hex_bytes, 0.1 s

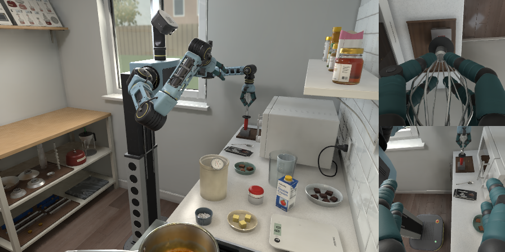R 91 149 1164, 24 48 84, 94 12 -33, 112, tips 19 -66 131, 19 66 131, -19 66 131, -19 -66 131. L 381 419 1640, -1 100 0, -88 -1 47, 8, tips 19 10 131, 19 -14 130, -19 -13 130, -19 9 131. Base. Camera 650, 0 33 94, 100 1 0

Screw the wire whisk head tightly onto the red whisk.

8008008008008008000008008008008008008008008008008008008008008008008038017C2E5E8008208018007E18018007E080180081F802800800800
